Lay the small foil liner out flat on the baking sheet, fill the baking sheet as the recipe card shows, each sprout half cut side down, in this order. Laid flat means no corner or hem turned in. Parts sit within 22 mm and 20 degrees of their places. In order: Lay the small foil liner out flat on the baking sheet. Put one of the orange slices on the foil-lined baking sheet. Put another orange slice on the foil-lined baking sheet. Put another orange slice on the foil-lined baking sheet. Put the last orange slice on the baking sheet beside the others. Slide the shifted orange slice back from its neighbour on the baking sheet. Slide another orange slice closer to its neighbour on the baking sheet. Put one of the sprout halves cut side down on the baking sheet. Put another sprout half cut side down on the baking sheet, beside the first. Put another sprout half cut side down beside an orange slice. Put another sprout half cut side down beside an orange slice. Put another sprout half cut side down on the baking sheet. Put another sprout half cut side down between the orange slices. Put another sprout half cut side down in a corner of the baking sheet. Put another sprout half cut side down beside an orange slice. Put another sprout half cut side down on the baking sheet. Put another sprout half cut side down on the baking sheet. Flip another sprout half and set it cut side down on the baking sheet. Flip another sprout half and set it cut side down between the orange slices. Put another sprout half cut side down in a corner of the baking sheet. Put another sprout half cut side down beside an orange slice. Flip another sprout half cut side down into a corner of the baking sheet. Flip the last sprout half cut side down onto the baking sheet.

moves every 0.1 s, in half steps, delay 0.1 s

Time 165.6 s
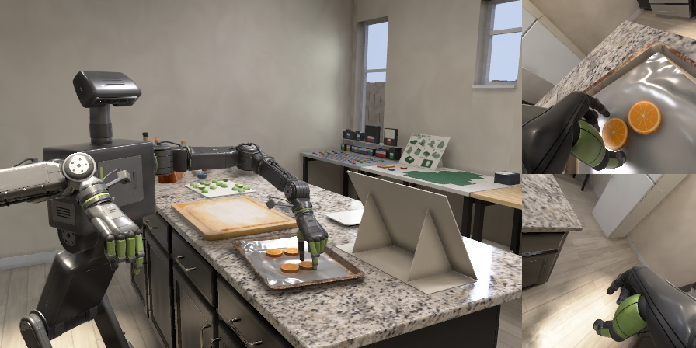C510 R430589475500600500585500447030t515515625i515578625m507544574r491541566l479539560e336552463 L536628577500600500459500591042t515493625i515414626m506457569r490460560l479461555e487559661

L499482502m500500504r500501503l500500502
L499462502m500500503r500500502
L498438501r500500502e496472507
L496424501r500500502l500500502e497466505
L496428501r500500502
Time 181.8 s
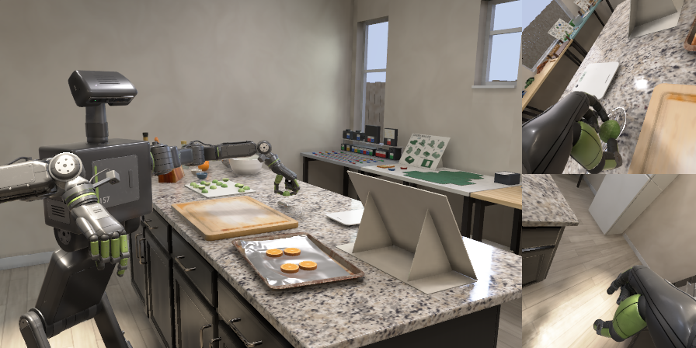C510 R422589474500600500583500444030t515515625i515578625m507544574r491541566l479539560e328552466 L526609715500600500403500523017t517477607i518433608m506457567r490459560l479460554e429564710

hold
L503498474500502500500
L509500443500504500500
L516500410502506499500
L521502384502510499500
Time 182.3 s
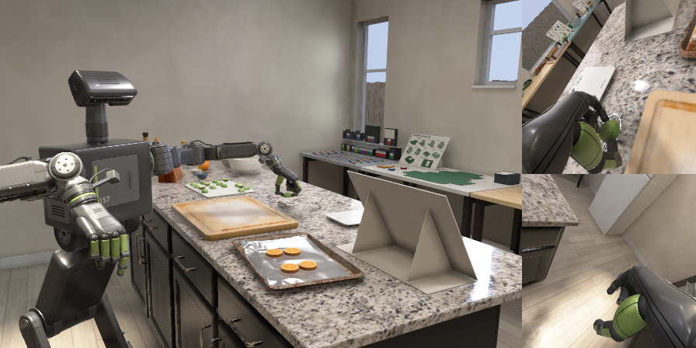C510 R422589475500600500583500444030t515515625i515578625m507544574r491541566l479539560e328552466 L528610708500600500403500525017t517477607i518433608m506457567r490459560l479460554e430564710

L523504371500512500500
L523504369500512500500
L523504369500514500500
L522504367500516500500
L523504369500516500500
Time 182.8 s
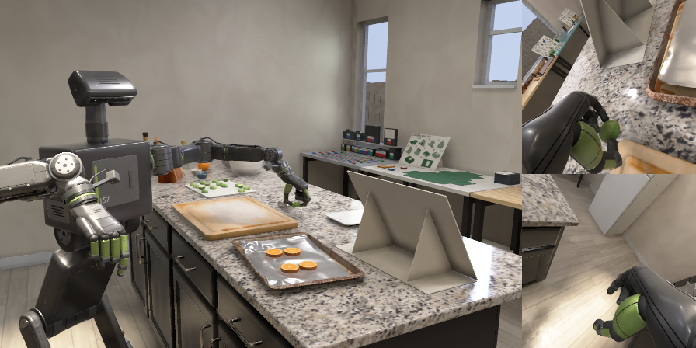C510 R422589474500600500583500444030t515515625i515578625m507544574r491541566l479539560e328552466 L535612669500600500408500538017t517477607i518433608m506457567r490459560l479460554e443560706

L522504367500516500500
L523502369498516501500
L522502367498518499500
L522504367499516498500t501498498m500499499l500499499
L523502369500516500500
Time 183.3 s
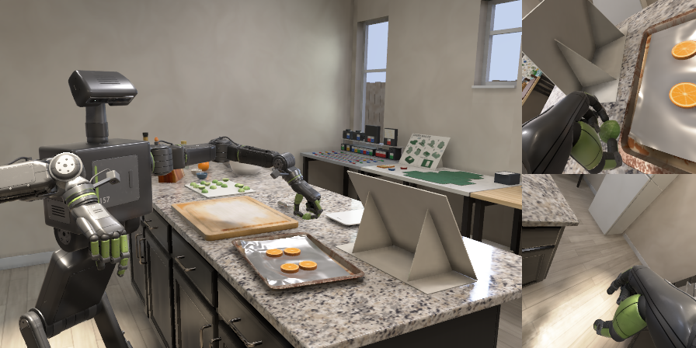C510 R422589474500600500583500444030t515515625i515578625m507544574r491541566l479539560e328552466 L542614637500600500414500551017t517477607i518433608m506457567r490459560l479460554e459558697

Re498500501 L523502369500516500500e574488425
L521502369499516498500e570486416
L523500369499516498500
L521504369500514500500
L520504367499512498500
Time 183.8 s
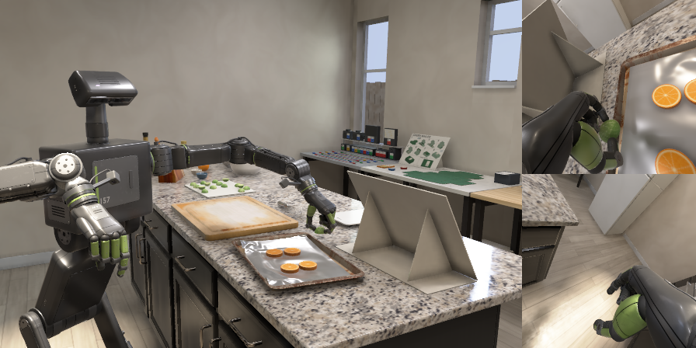C510 R422589474500600500583500444030t515515625i515578625m507544574r491541566l479539560e328552466 L550615598499600501423499564017t518476607i518433608m506456566r490459559l479459553e482556670

L522502371499510498500
L520502386499508498500
L516502402499506498500e522502402
L511502428
L508498454
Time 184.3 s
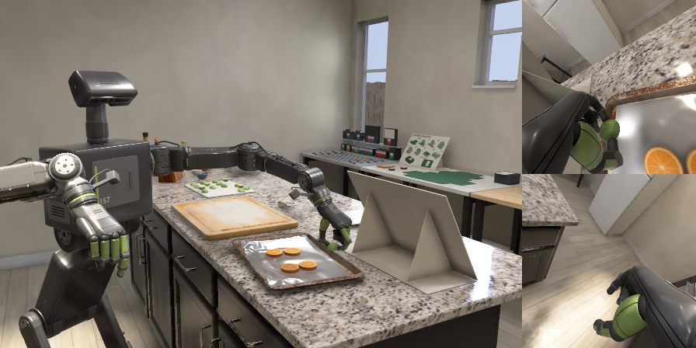C510 R422590474500600500583500444030t515515625i515578625m507544574r491541566l479539560e328552466 L555617570500600501428499569017t518476607i518433608m506456566r490459559l479459553e489557647

L502500479
L501498496498500501500
hold
hold
hold
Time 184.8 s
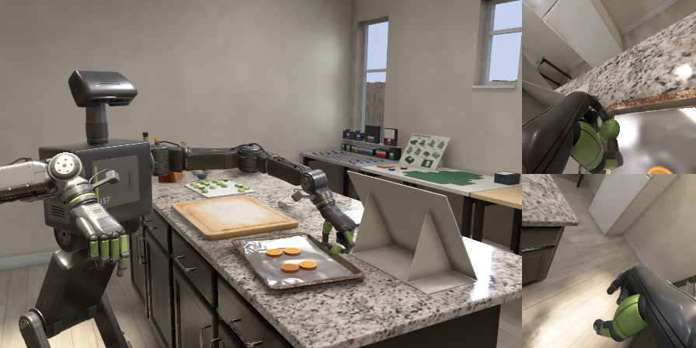C510 R422589474500600500583500444030t515515625i515578625m507544574r491541566l479539560e328552466 L556617565500600500428500569017t518476607i518433608m506456566r490459559l479459553e490557641

hold
L497498503t499499499i500505498
L497498505
hold
L499496502
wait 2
L498516501500504500500
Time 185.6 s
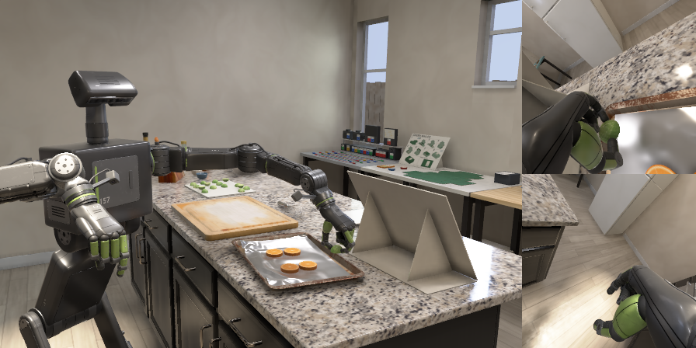C510 R422590474500600500583500444030t515515625i515578625m507544574r491541566l479539560e328552466 L556617566500600500428500569017t518477607i517433608m506456566r490459559l479459553e490557641

L498536501500508500500
L499552502500512500500
L499556502499512498500
L499550502499508498500
L498532501i500503499
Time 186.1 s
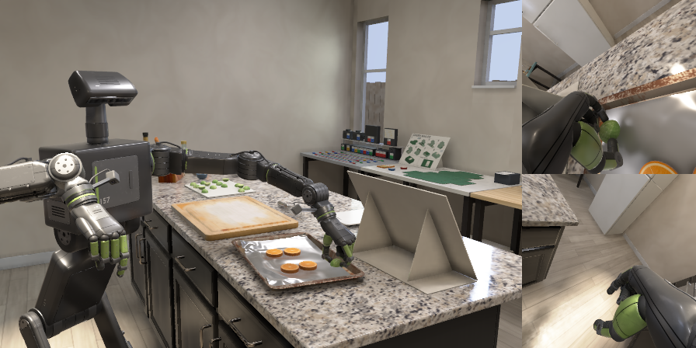C510 R422590474500600500583500444030t515515625i515578625m507544574r491541566l479539560e328552466 L556629566500600500434500575017t517477607i517433608m506456566r490459559l479459553e490563640

L499514502t500499500i500501500
Lt500501500i500499500
Lt500504500i500497500
Lt498506501i499495500
L498498501t499505500i499492500m500501504r500500502l500500502
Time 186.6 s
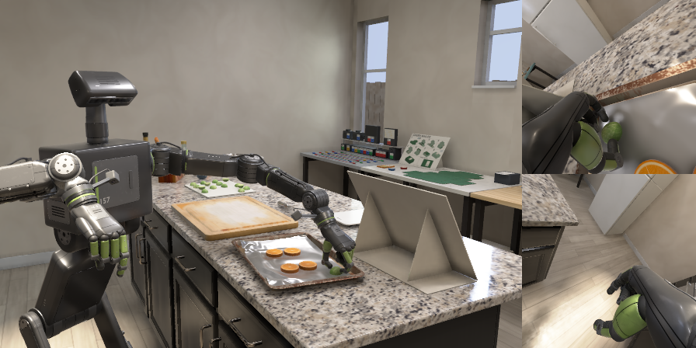C510 R422589474500600500583500444030t515515625i515578625m507544574r491541566l479539560e328552466 L556632566500600500434500575022t517480607i517430608m506456566r490459559l479459553e490566639

Lt499502500m500501505r500501505l500500503
Lt500500499m500500506
L499494502i500499499m500500504r500501504l500502503
L497480503m500500503l500502503
L496462501r500500502e502478501
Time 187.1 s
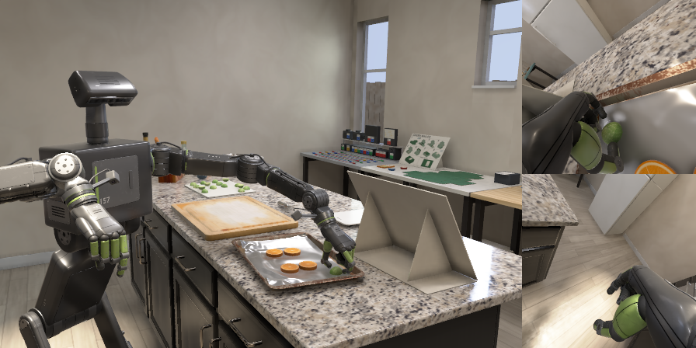C510 R422590474500600500583500444030t515515625i515578625m507544574r491541566l479539560e328552466 L556631566500600500434500575027t516482607i516424608m506456573r491460564l478460557e490566639

L496442501e504468501
L499426502l501500501
L499424502
L499434502
L496450501
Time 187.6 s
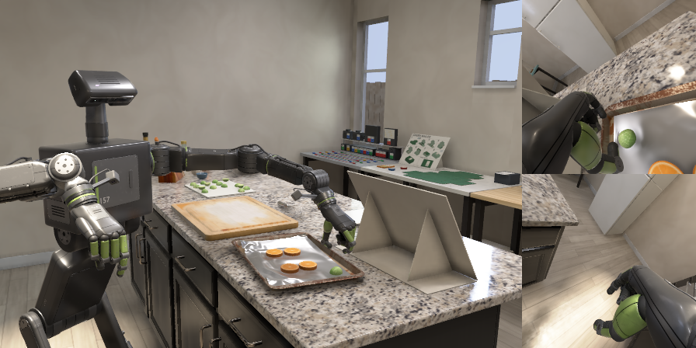C510 R422590474500600500583500444030t515515625i515578625m507544574r491541566l479539560e328552466 L556615566500600500434500575027t516482607i516424607m506457574r491460566l479461559e490558641

L496468501
L498482501
hold
hold
hold
B498501500
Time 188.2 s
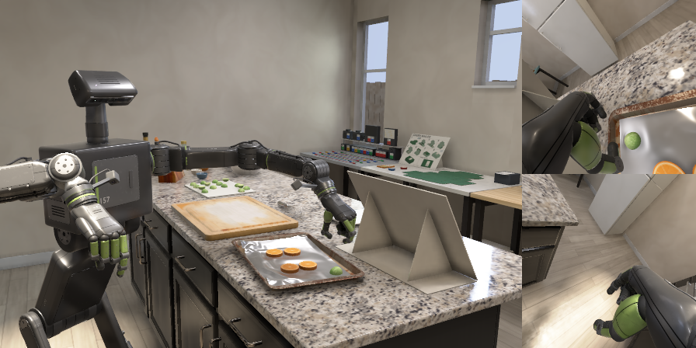C510 R422590474500600500583500444030t515515625i515578625m507544574r491541566l479539560e328552466 L556609566500600500434500575027t516482607i516424607m506457574r491460566l479461559e490555642

B494504500
B488507500
B481511500
B473515500
B467519500
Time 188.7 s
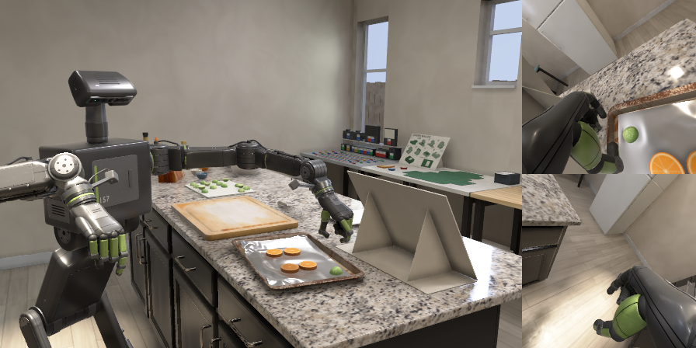C510 R419590480500600500583500444030t515515625i515578625m507544574r491541566l479539560e324552474 L553610572500600500434500575027t516482607i516424607m506457574r491460566l479461559e486555650

B462523501
B458525501
B453528500
B448530500
B444533501
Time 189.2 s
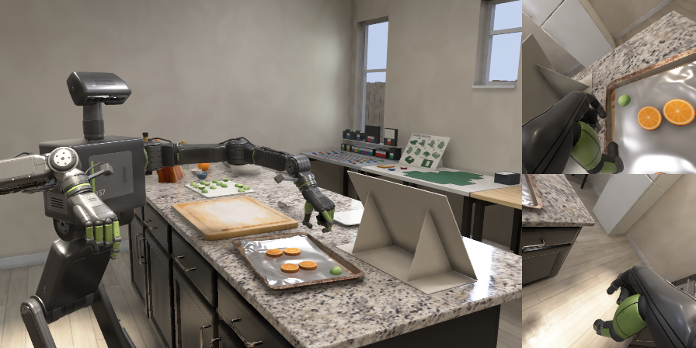C510 R409590501500600500583500444030t515515625i515578625m507544574r491541566l479539560e315552493 L543609593500600500434500575027t516482607i516424607m506457574r491460566l479461559e477555669

B442534501
B440535500
B440535500
B439536501
B438537501
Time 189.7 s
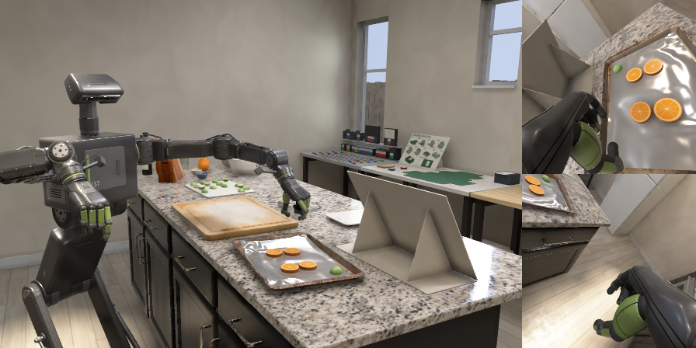C510 R393589535500600500583500444030t515515625i515578625m507544574r491541566l479539560e299552526 L526609627500600500434500575027t516482607i516424607m506457574r491460566l479461559e461555702

B439536501
B441535500
B444533500
B446531500
B450529501
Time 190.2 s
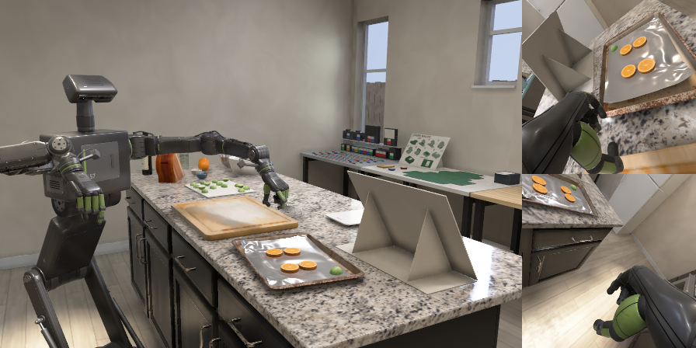C510 R377589569500600500583499445030t515515625i515578625m507544574r491541566l479539560e283552560 L510609662500600500434500575027t516482607i516424607m506457574r491460566l479461559e444555736

B455526501
B459524501
B466520500
B471517500
B477514500
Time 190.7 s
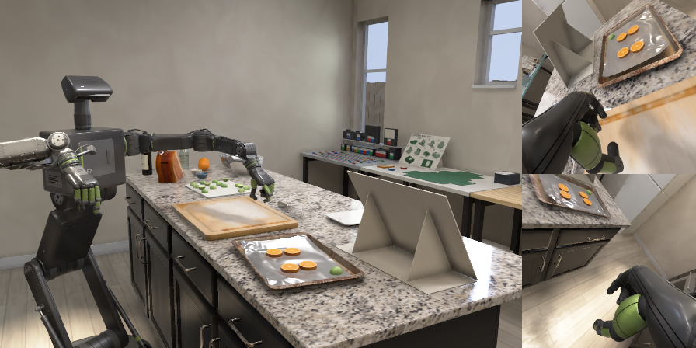C510 R365589594500600500583500445030t515515625i515578625m507544574r491541566l479539560e272552584 L498609687500600500434500575027t516482607i516424607m506457574r491460566l479461559e432555761

B484510500
B491506500
hold
hold
hold
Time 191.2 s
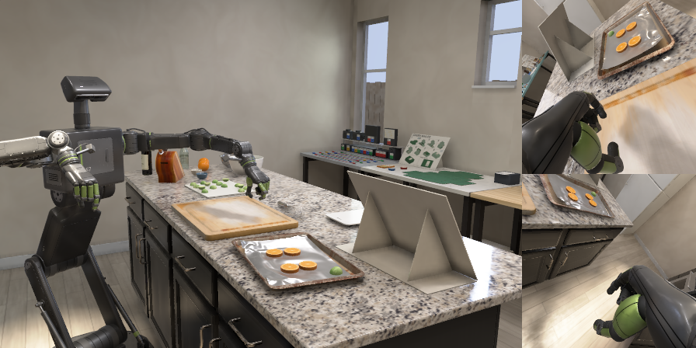C510 R362589602500600500583500445030t515515625i515578625m507544574r491541566l479539560e268552592 L494609695500600500434500575027t516482607i516424607m506457574r491460566l479461559e428555769

hold
hold
hold
hold
hold
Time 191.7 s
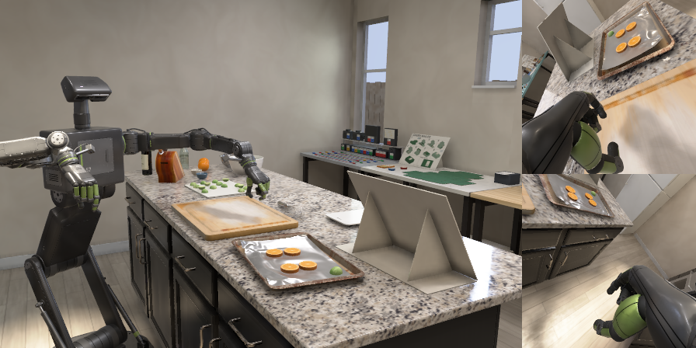C510 R361589601500600500583500445030t515515625i515578625m507544574r491541566l479539560e267552592 L494609694500600500434500575027t516482607i516424607m506457574r491460566l479461559e428555769

hold
hold
L491498526500494500500t500501500i500498500
L483500557500488500500
L476502592500480500500
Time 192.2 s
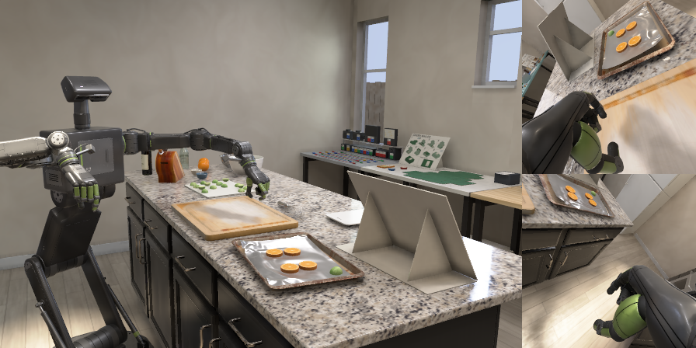C510 R362590601500600500583500445030t515515625i515578625m507544574r491541566l479539560e267552592 L494610696500600500432500574027t516482607i516424607m506457574r491460566l479461559e428555771

L470504615500472500500
L466504622500466500500
L466506620500462500500
L466506616500462500500
L469506609501462502500
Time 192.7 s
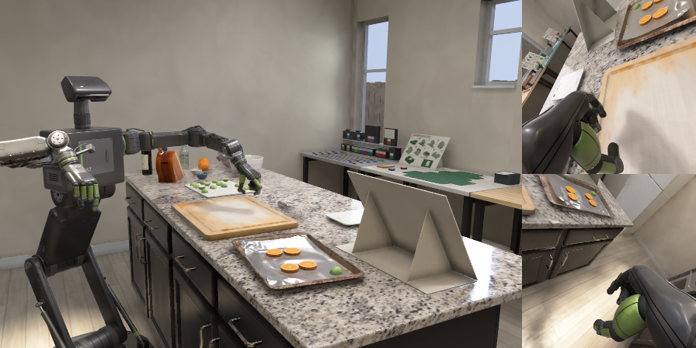C510 R362589601500600500583500445030t515515625i515578625m507544574r491541566l479539560e267552592 L486611724501600500415501553028t516483607i516422607m506457574r491460566l479461559e419555799

L469504604501462502500
L470504600501464502500
L472504597501464502500
L474504597502462501500
L473504595502462499500
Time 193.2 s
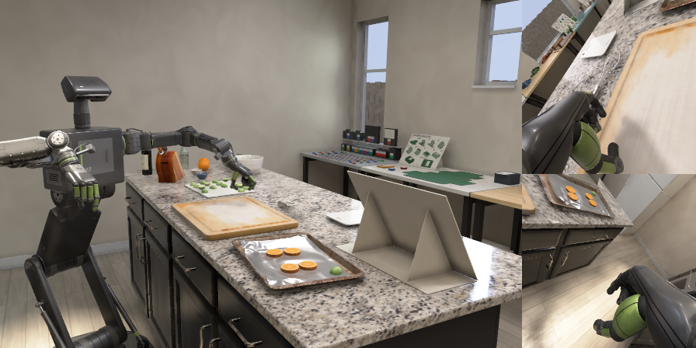C510 R362589601500600500583500445030t515515625i515578625m507544574r491541566l479539560e268552592 L477613755500600499401500517028t516483607i516422607m506457574r491460566l479461559e402557820

L472504593500462500500
L472504593501462502500
L474504591501464502500
Re499500498 L474504591500464500500e451512531
L473502595500462500500
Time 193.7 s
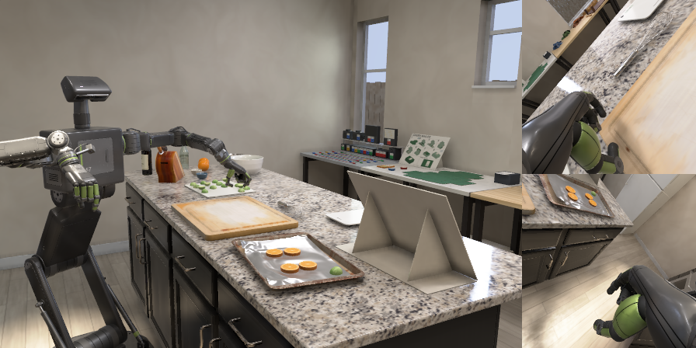C510 R362589601500600500583500445030t515515625i515578625m507544574r491541566l479539560e268552592 L470614780500600500402500482028t516483607i516422607m506457574r491460566l479461559e388559830

L472502593500462500500
L471504594502464501500
L469504596501464502500
L472504597500462500500
L470504600500462500500e454510515
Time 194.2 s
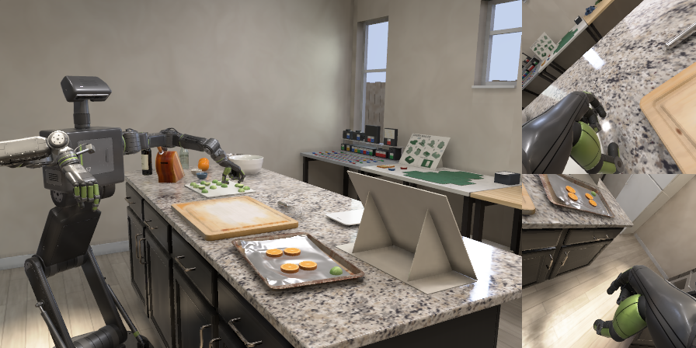C510 R362589601500600500583500445030t515515625i515578625m507544574r491541566l479539560e268552592 L463616804500600500412500452028t516483607i516422607m506457574r491460566l479461559e377561834

L469504604502462499500e456512513
L469506611500462500500e457512510
L468506615500464500500
L465506618501464502500
L464504622502466501500
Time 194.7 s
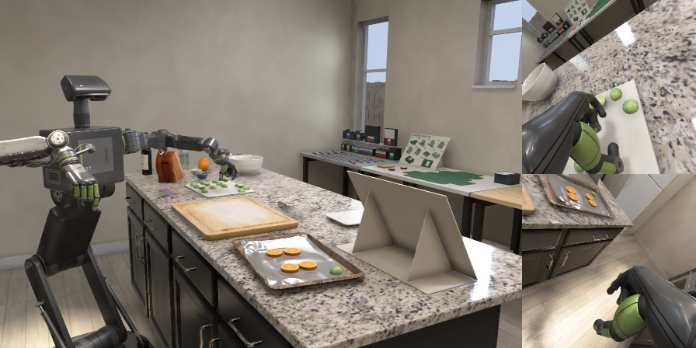C510 R362589602500600500583500445030t515515625i515578625m507544574r491541566l479539560e268551592 L455617833500600499434500424028t516483607i516422607m506457574r491460566l479461559e365563838

L467506611502474499500
L471508596500482500500e476510503
L481512566500490500500e488510501
L490516536
L494510514
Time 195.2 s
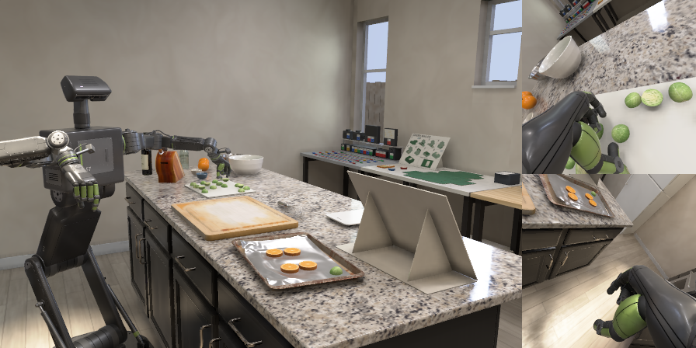C510 R361589602500600500583500445030t515515625i515578625m507544574r491541566l479539560e268552592 L447620861500600499452499412028t516483607i516422607m506457574r491460566l479461559e358564839

L497502503
L499498498
hold
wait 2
L501496496
L500496494
